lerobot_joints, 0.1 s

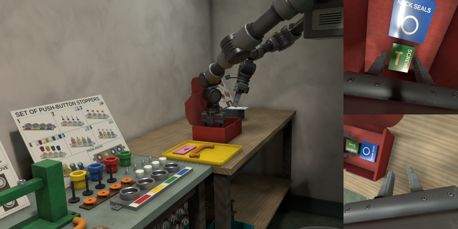R joints 58 38 -87 92 -49 -25 -79, 532 -198 874, 26 26 -93, 49 -86 -10, 30. L joints 58 -5 -105 31 -52 -1 -141, 546 46 758, 0 -14 -99, -100 -2 0, 58. Torso joints 889. Base. Camera -69 1464 1160, 51 -84 -18, -86 -51 -5
{"right_j1.pos": 58.2, "right_j2.pos": 37.6, "right_j3.pos": -87.4, "right_j4.pos": 92.3, "right_j5.pos": -49.3, "right_j6.pos": -25.4, "right_j7.pos": -78.7, "right_grip.pos": 27, "left_j1.pos": 58.1, "left_j2.pos": -5.2, "left_j3.pos": -104.6, "left_j4.pos": 31.0, "left_j5.pos": -52.0, "left_j6.pos": -1.2, "left_j7.pos": -141.2, "left_grip.pos": 53, "t1.pos": 889.2, "forward.pos": 0.0, "left.pos": 0.0, "turn_left.pos": 0.0}

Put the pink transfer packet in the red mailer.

{"right_j1.pos": 58.2, "right_j2.pos": 37.6, "right_j3.pos": -87.4, "right_j4.pos": 92.3, "right_j5.pos": -49.4, "right_j6.pos": -25.4, "right_j7.pos": -78.7, "right_grip.pos": 27, "left_j1.pos": 58.3, "left_j2.pos": -4.8, "left_j3.pos": -104.4, "left_j4.pos": 31.9, "left_j5.pos": -52.2, "left_j6.pos": -1.6, "left_j7.pos": -140.9, "left_grip.pos": 53, "t1.pos": 889.2, "forward.pos": 0.1, "left.pos": 0.0, "turn_left.pos": 0.0}
